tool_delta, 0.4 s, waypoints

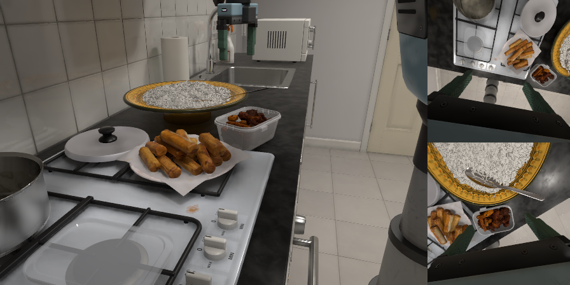R 63 104 873, 0 100 0, 66 0 75, 110. L -77 -72 494, 0 100 0, 29 0 96, 110. Camera 322, 0 38 92, 100 1 0

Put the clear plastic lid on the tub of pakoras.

R439444520499469545500 L500500500
